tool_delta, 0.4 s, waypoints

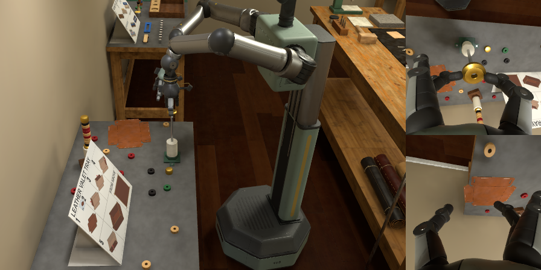R -201 1108 1900, -40 91 -12, 30 0 -95, 79, tips 0 -49 145, 23 102 130, 0 47 147, -23 103 129. L -104 1025 1583, 3 99 -13, 2 -13 -99, 36, tips 0 28 129, 23 -87 141, 0 -25 131, -23 -78 145. Base. Camera 1291, 2 59 81, 100 -4 0

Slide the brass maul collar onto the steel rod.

R500500500500500500501t500500500i500499501m500500500r500499500 L500498506500500500486t500489494i500500500m500515494r500500500 B500500500
